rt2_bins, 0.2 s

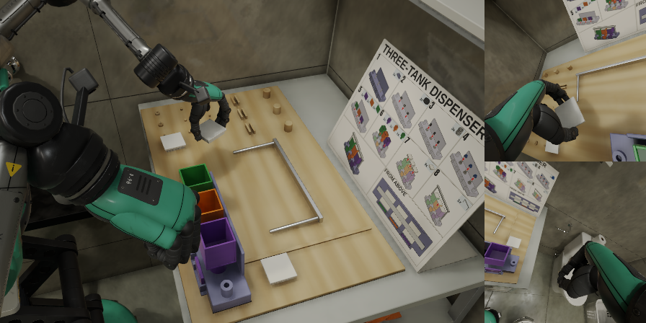R 313 -317 323, 0 1 -100, 90 -44 -1, 0, tips 15 37 123, 18 49 125, 7 44 68, -10 41 61, -22 40 55. L 507 87 148, 1 1 -100, -92 -38 -1, 51, tips 15 -12 125, 24 -79 125, 6 -79 125, -10 -43 56, -22 -42 51. Base. Camera 268 -615 729, 30 67 -68, 91 -41 0

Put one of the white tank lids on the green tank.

0 128 128 128 128 128 128 255 128 128 128 128 128 128 128 128 128 128 128 128 128 128 128 110 99 139 128 127 100 158 128 128 128 128 128 128 128 128 128 128 128 128 128 128 128 128 128 128
